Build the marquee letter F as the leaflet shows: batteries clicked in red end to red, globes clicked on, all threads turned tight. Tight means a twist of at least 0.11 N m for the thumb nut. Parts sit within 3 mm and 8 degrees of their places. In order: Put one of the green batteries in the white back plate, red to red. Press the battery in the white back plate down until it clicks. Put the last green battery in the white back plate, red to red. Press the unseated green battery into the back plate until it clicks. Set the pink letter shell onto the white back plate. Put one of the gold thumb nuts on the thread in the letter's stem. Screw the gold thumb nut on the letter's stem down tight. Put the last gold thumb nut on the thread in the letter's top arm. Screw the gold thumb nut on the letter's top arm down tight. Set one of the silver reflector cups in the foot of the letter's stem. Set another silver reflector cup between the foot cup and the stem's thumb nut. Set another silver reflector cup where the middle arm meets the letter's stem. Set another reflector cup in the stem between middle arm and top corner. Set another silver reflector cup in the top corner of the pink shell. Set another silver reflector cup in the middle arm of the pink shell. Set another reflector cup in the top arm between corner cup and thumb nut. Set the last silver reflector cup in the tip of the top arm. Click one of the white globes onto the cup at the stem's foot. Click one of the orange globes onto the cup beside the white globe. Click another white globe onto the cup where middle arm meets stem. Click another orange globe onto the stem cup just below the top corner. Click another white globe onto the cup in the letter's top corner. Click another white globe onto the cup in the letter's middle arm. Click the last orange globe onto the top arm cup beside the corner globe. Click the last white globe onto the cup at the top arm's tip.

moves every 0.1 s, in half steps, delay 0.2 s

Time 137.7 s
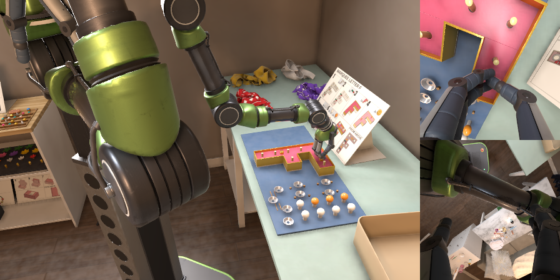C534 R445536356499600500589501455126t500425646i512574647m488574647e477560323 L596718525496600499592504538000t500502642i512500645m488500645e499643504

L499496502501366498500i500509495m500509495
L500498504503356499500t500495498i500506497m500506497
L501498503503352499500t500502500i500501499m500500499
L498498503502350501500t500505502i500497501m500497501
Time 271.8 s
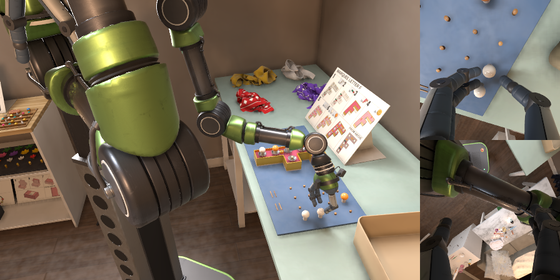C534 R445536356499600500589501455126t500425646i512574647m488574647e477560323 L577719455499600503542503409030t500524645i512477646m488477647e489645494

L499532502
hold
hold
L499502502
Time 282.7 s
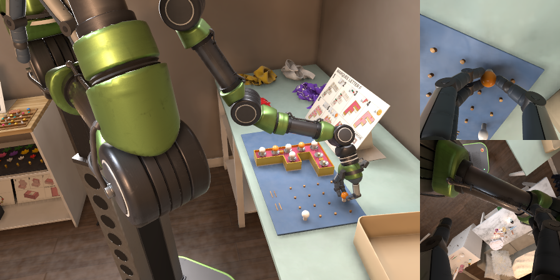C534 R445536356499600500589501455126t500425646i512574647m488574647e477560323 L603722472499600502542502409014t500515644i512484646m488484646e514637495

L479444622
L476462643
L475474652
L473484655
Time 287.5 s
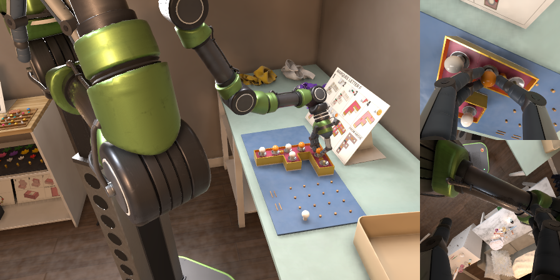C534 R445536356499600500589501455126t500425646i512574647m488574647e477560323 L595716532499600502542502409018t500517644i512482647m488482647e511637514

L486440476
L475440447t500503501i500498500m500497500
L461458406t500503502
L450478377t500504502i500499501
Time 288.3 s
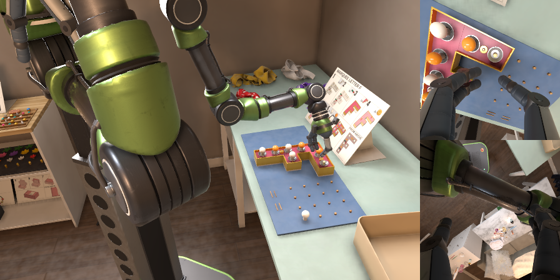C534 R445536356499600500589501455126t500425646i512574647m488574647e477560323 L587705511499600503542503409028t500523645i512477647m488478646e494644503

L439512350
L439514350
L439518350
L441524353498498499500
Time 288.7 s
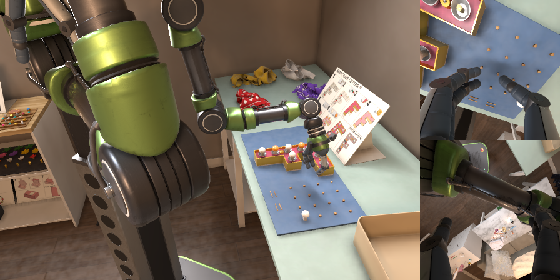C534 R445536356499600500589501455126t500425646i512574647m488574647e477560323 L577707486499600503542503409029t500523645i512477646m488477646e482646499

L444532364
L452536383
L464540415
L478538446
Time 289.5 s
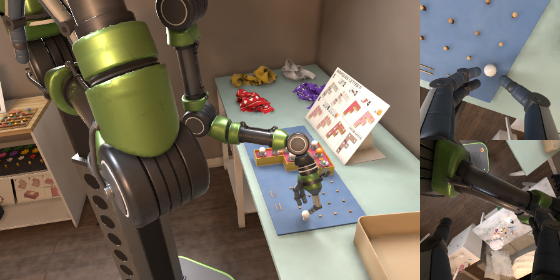C534 R445536356499600500589501455126t500425646i512574647m488574647e477560323 L563717453499600503542503409029t500523645i512477646m488477646e476646498

hold
L499506502
L499514502497502501500
L501528503
L501538503
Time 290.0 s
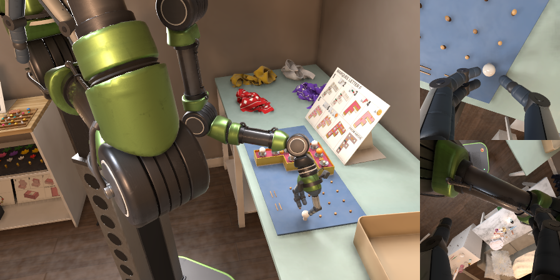C534 R445536356499600500589501455126t500425646i512574647m488574647e477560323 L563718453499600502542502409029t500523645i512477646m488477646e476646498

L498538503
L498532503
L498520503
L499510502
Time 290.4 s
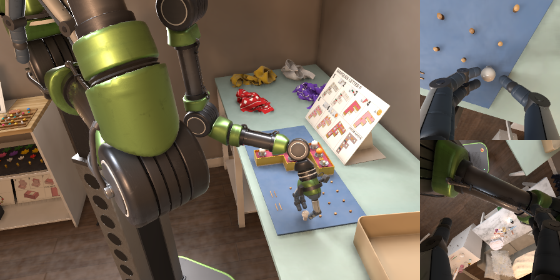C534 R445536356499600500589501455126t500425646i512574647m488574647e477560323 L563723453499600501542502409029t500523645i512477646m488477646e478646498

hold
hold
hold
Lt500495500i500505500m500504500
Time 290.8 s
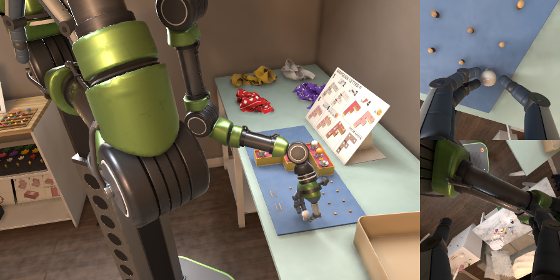C534 R445536356499600500589501455126t500425646i512574647m488574647e477560323 L563725453499600501542502409029t500523645i512477646m488477646e478646497

hold
Lt500495500m500504500
Lt500495500i500505500m500504500
Lt500495500i500505500m500504500
Lt500501500i500499500m500504500
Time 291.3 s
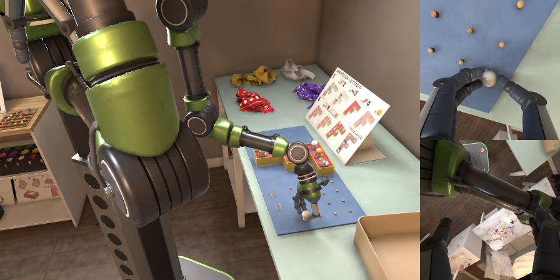C534 R445536356499600500589501455126t500425646i512574647m488574647e477560323 L563725453499600501542502409020t500518646i512481647m488481646e478646497

Lt500494497i500505498m500504498
Lt500482492i500514495m500512496
Lt500477489i500517493m500515494
Lt500480490
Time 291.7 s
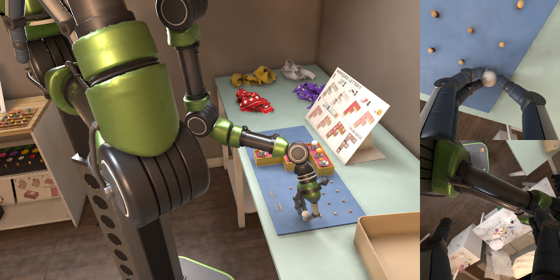C534 R445536356499600500589501455126t500425646i512574647m488574647e477560323 L563725453499600501542502409017t500516645i512482646m488483646e478646497

L499486502t500481491i500517493m500516494
L499466502t500482492
L506444517i500518493
L522432547
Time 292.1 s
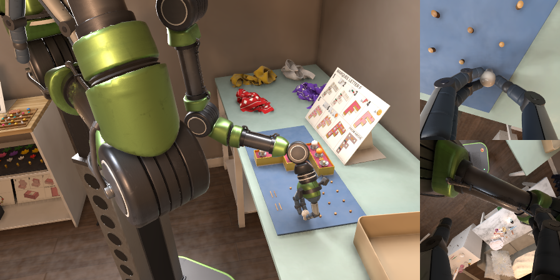C534 R445536356499600500589501455126t500425646i512574647m488574647e477560323 L563723453499600501542502409015t500515644i512482646m488483646e478646498

L538434582
L552446610t500481491i500519492m500517493
L561462627t500478489i500521491m500519492
L565474636t500476488i500523490m500521491
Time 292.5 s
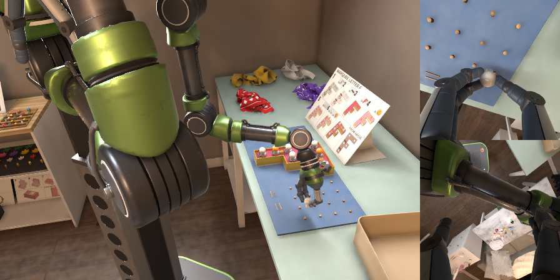C534 R445536356500600500589501455126t500425646i512574647m488574647e477560323 L568713463499600501542501409015t500515644i512482646m488483646e478646498

L567482640t500474487i500524489m500522490
L566488642
L567490640t500475487
L567494640
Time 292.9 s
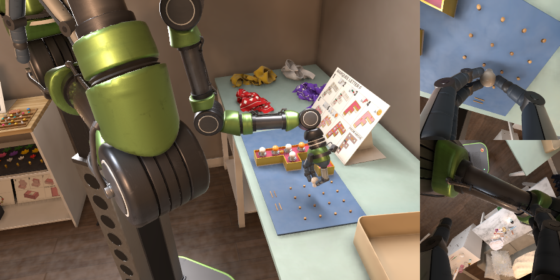C534 R445536356499600500589501455126t500425646i512574647m488574647e477560323 L580710485499600501542501409014t500514644i512482646m488483646e487645499

L564494633
L559496623
L547496603
L535498580t500477489i500523490m500520491
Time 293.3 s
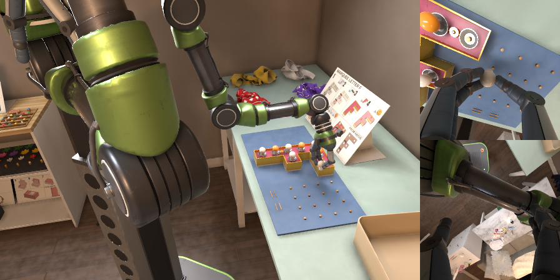C534 R445536356499600500589501455126t500425646i512574647m488574647e477560323 L591709506499600501542501409014t500514644i512482646m488484646e500642505

L521498551t500480491i500521492m500518493
L512498528t500483493i500518493m500516494
hold
hold
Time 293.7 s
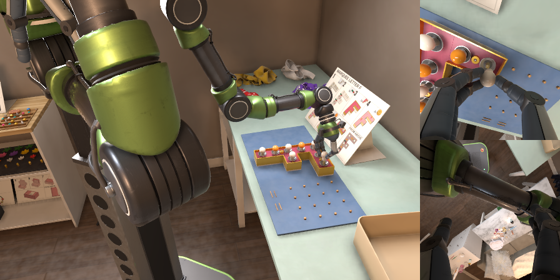C534 R445536356499600500589501455126t500425646i512574647m488574647e477560323 L596709517499600501542501409015t500515644i512483646m488484646e507640509

L497498501
hold
L497500501
L497512501
L497524501
L497532501
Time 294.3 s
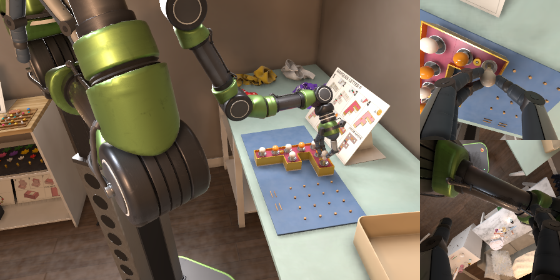C534 R445536356499600500589501455126t500425646i512574647m488574647e477560323 L596709517499600501542502409015t500515644i512483646m488484646e508640509

L499536502
L497536501
L497536501
L497528501
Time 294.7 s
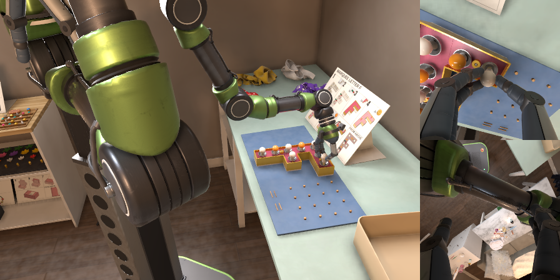C534 R445536356499600500589501455126t500425646i512574647m488574647e477560323 L596715517499600501542502409015t500515644i512483646m488484646e509639509

L497524501t500481492i500519492m500517493
Lt500478490i500521491m500518492
Lt500474486i500521491m500519492
L496510502t500473485i500522491m500520492
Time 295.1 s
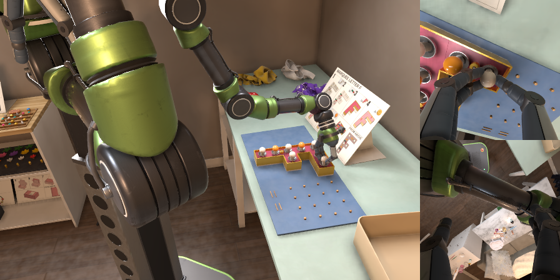C534 R444536355500600500589500455126t500425646i512574647m488574647e477560323 L597717517499600502542502409014t500515644i512483646m488484645e510638509

L496500502
L496492502500500500500i500523491
L496488502
L496488502
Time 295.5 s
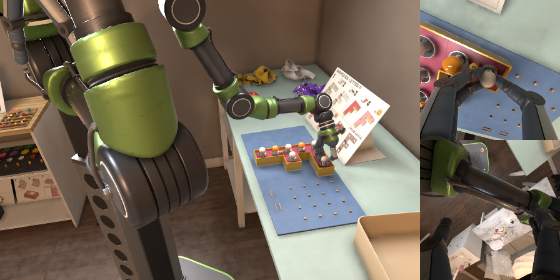C534 R445536355499600500589501455126t500425646i512574647m488574647e478560323 L597717517499600502542502409014t500514644i512483646m488484645e509639509

hold
Lt500479490i500520493m500517493
Lt500482492i500517494m500515495
Lt500479490i500520492m500517493
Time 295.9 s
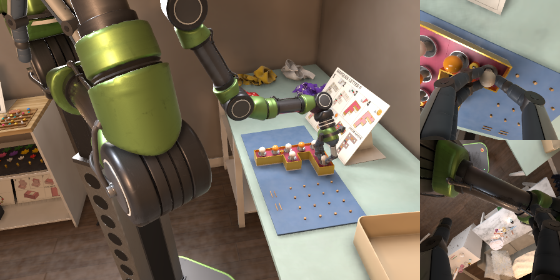C534 R445536356499600500589501455126t500425646i512574647m488574647e477560323 L597715517499600502542502409014t500514644i512482646m488484646e508639509

Lt500476488i500522491m500519492
L497498501t500487494i500511496m500510496
L497502501t500501500i500500501m500501500
L497504501t500502500i500498500m500498500
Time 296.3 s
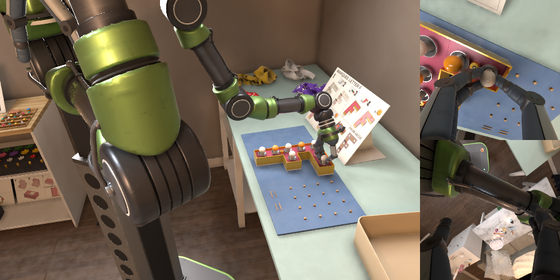C534 R445536356499600500589501455126t500425646i512574647m488574647e477560323 L597715517499600502542502409015t500515644i512482646m488484646e508639509

L497502501t500502500i500497500m500497500
L497486501t500502500i500496500m500496500
L497462501t500507500i500493500m500493500
L495432501t500509500i500495500
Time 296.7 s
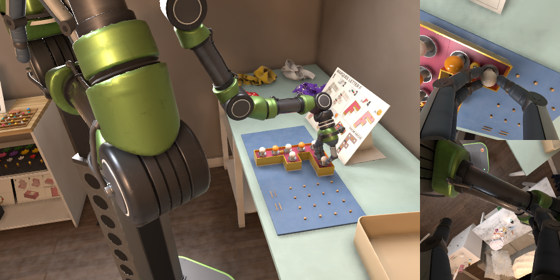C534 R445536356499600500589501455126t500425646i512574647m488574647e477560323 L596716517499600502542502409022t500519645i512479647m488481646e509639509

L490400506t500507501
L471382518t500503501
L445378535m500498501
L420400551
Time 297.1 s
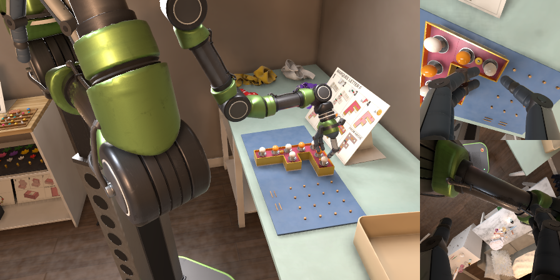C534 R445536356499600500589501455126t500425646i512574647m488574647e477560323 L595702518500600502542502409035t500527645i512475647m488475646e505641508

L405430561m500499500
L409462559
L425482547
L450494531
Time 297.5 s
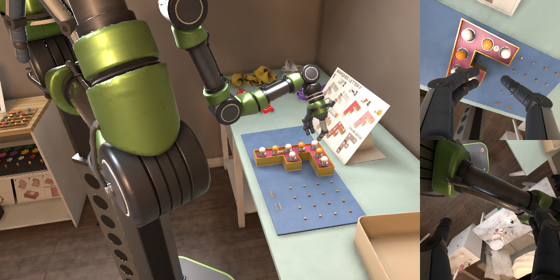C534 R445536356499600500589501455126t500425646i512574647m488574647e477560323 L582689527500600502542502409036t500527646i512474647m488474646e496643508

L474498517
hold
hold
hold
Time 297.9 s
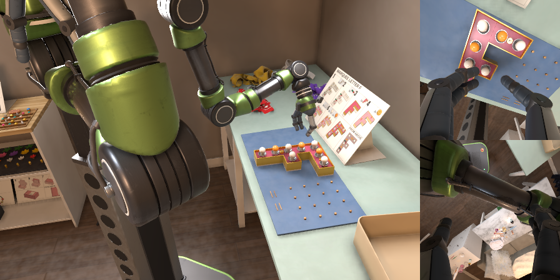C534 R445536356499600500589501455126t500425646i512574647m488574647e477560323 L576688531500600502542502409036t500527646i512474647m488474646e493644508

hold
hold
hold
hold
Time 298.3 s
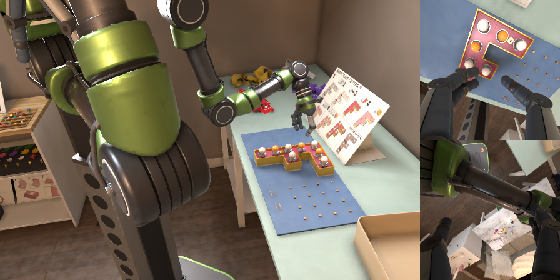C534 R445536356499600500589501455126t500425646i512574647m488574647e477560323 L576688531499600502542502409036t500527646i512474647m488474646e493644508

hold
hold
hold
hold
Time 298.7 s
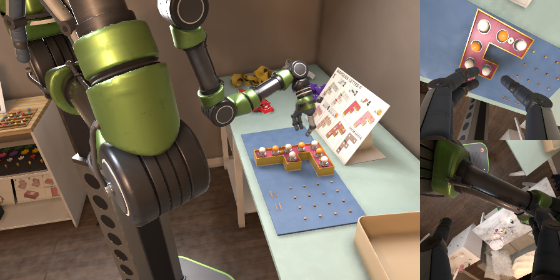C534 R445536356499600500589501455126t500425646i512574647m488574647e477560323 L576688531499600502542502409036t500527646i512474647m488474646e493644508

done
